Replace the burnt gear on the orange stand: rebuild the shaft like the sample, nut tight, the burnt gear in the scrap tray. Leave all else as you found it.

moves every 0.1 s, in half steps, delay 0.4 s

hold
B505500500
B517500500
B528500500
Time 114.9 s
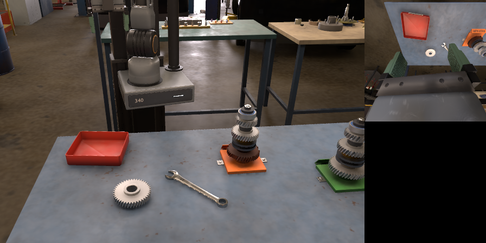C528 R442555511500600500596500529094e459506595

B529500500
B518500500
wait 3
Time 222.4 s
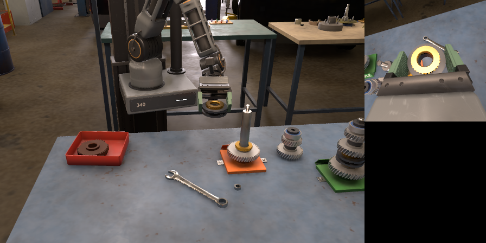C528 R529604474500541409400500500079e489515552

R546508500500494500500
R526524499
R510528501
R502518502
hold
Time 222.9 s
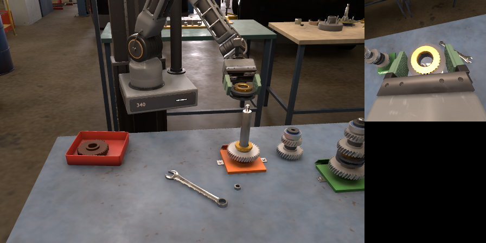C528 R550592473508541409400500491079e493516554

R498496502
hold
hold
hold
R498496502498498500500
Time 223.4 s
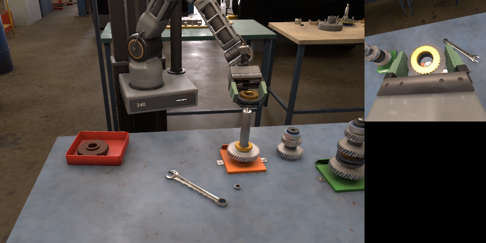C528 R553597473509541409401500490079e496518553

hold
hold
R498496502
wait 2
R500506502
R500516502
R500524502
R500524502
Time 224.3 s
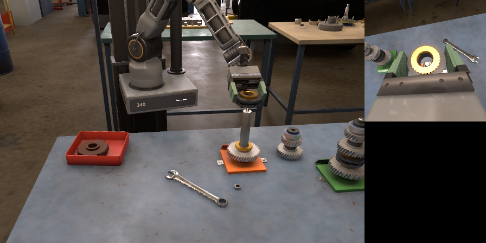C528 R552597473510541409401500489079e496518553

R498526502
R500526502
R498530502
R498538502
R498550502
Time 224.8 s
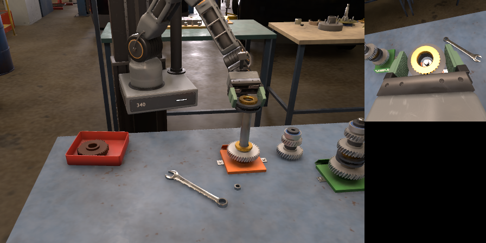C528 R552603473510541409401500489079e499521550

R498560502
R500566502
R500566502
R500558504
R498550504
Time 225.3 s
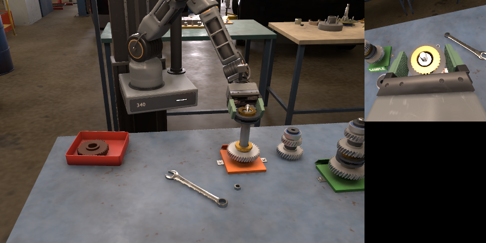C528 R552615473510540409401500489079e505527546

R498534502
R498524502
R500516502
R500514502
R500506502
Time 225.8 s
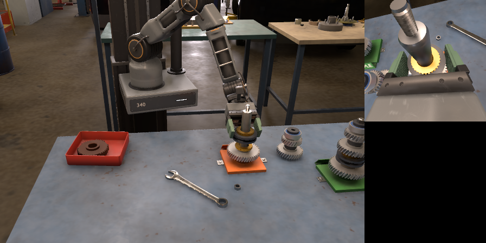C528 R552632473510540409401500489079e513537541

R498500502
hold
hold
R500496502
hold
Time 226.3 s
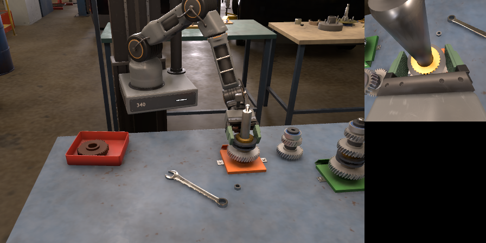C528 R552636473510541409401500489079e514540540

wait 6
R500500500500500500515
hold
hold
hold
hold
hold
R498500504
R496500516
R496498532
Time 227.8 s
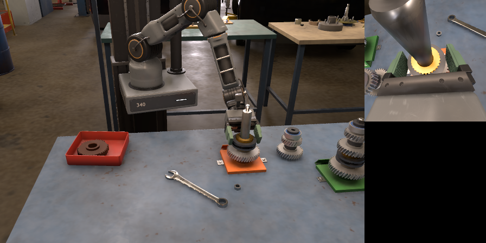C528 R552636473510540409401500489093e514540540

R497492552
R506490567
R527494576
R551502573
R573510562498500500500
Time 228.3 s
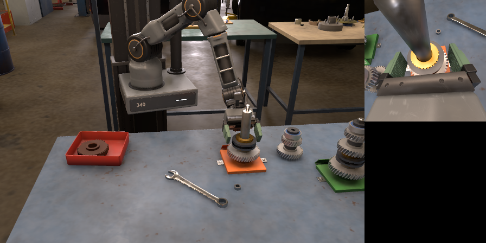C528 R552635478510541409401500489094e515538544

R587514549
R594518538498498500500
R595520532498498500500
R591524528498498500500
R584524525498498500500
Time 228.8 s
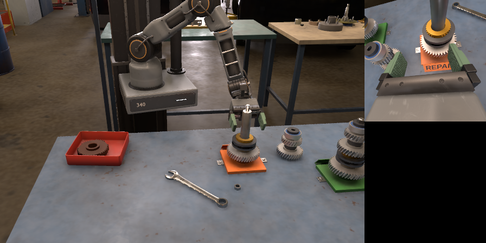C528 R562635495510540409401500489094e521539554

R568528521
R551530514
R527530507
R510524501
R500514500
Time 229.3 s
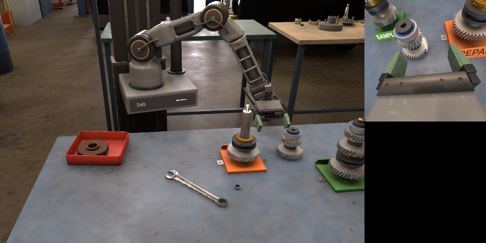C528 R586641505511538408401500488094e531553561

R500504500
hold
hold
R502502486
R503506472
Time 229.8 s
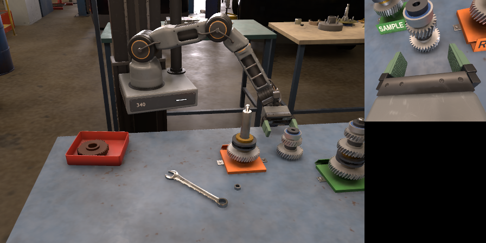C528 R593648507511538408401500488094e535562562

R503510458
R506510450
R507512444498500500500
R507514446
R505510456
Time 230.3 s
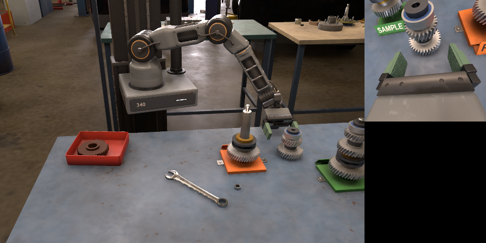C528 R594649503511538408401500488094e535564560

R504506468
R503506476
R502504482
R501502488
hold
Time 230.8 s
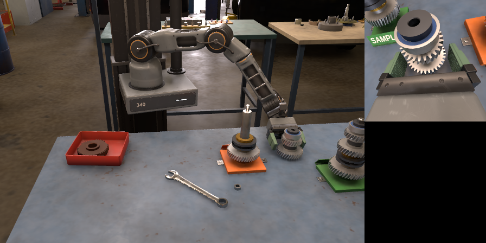C528 R595652489511537408401500488094e534571552

hold
hold
R498500502500500500483
hold
R500500502
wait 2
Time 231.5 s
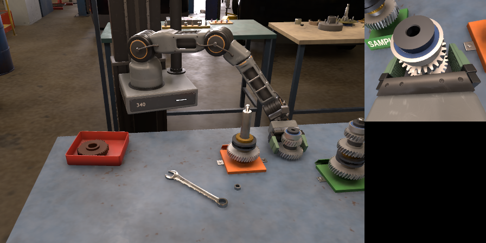C528 R596653486511537408401500488094e534573551

hold
hold
R498486500
R498466500
R498434498
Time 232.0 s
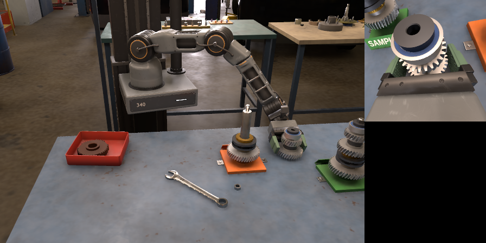C528 R596653487511537408401500488088e534573551

R494406497
R484390498498500498500
R474388497
R465390492
R455396488
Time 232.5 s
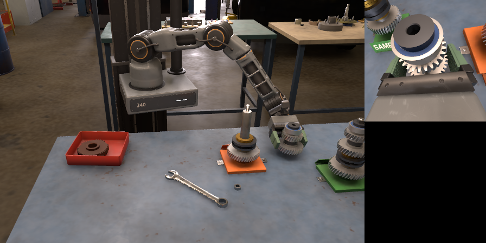C528 R595645486511538408401500488088e533567551

R447400485
R439404484498502500500
R434408482
R430412481
R426418481
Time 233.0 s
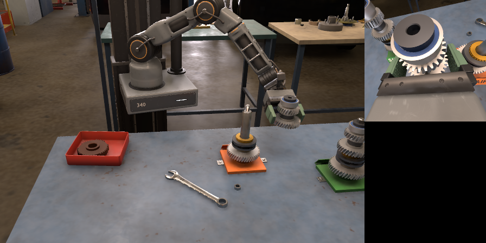C528 R585617484511538408401500488088e520540552

R424422480
R424432480498502500500
R428446481
R441476485498502500500
R457502489
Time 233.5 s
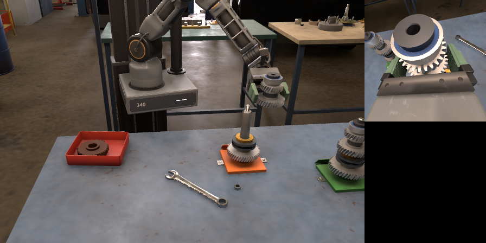C528 R566596478511539408401500488088e503522554

R476522495
R490524499
R496514501
hold
hold
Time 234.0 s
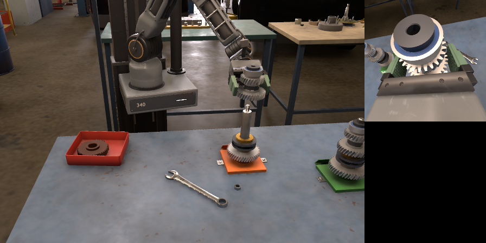C528 R553594474510538408401500489088e495517554

hold
hold
R500504504
R498516504
R498524502498500500500
R498522502
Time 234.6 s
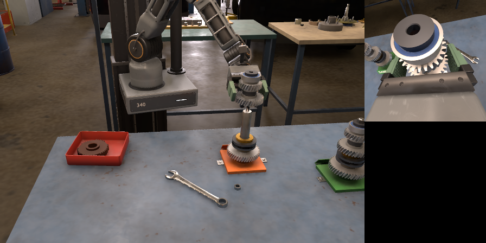C528 R552596474510538408401500489088e496518553

R500522504
R500524504
R500528502
R498532502
R498536502
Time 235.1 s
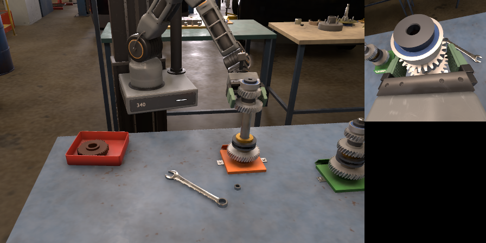C528 R552604474510538408401500489088e499521551

R498536504
R500536504
R500532502498500500500
R500522502
R498516502
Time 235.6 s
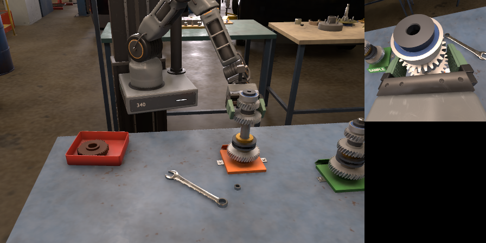C528 R552614474510538408401500489088e505526547

R498512504
R498514504
R500512502
R500512502
R498512502
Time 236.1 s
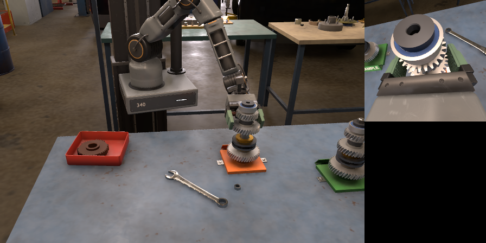C528 R552622474510538408401500489088e509531545

R500514502
hold
hold
R498500502
hold
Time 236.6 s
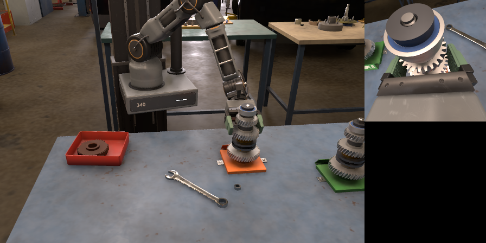C528 R552627474510537408401500490088e511535543

R500494502
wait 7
R500494502498500500510
R500500502500500500500
hold
hold
R498502502
R498498500
R498488500
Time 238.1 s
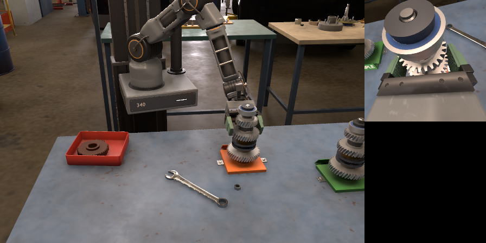C528 R553627474510537408401500490091e511534543

R498480500508500501500
R498474500518500500500
R496468498530502502500
R498466500538502505500
R500466502544500505500
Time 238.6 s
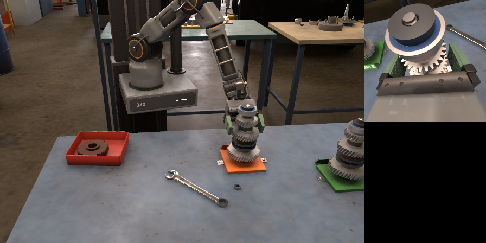C528 R553626474510537408401500489094e511534543

R500468502546500504500
R500468502546500504500
R500470502544500504500
R500472504544498504500
R500472504546498506500
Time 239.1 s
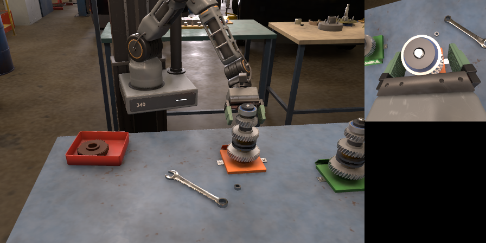C528 R552617474507565425400500490094e499522547

R499472506548500506500
R501472506548500504500
R501470506546500504500
R501470506544498504500
R501476506538498503500
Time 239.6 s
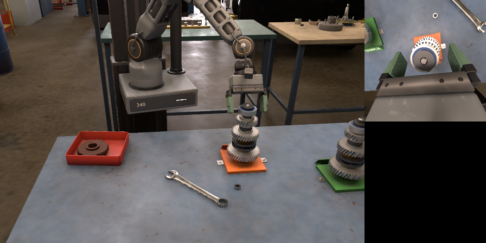C528 R552608475504590457401500490094e495521545

R500482504528500502500
R498488502516500502500
R498496502508500501500
R500500500
R500500500
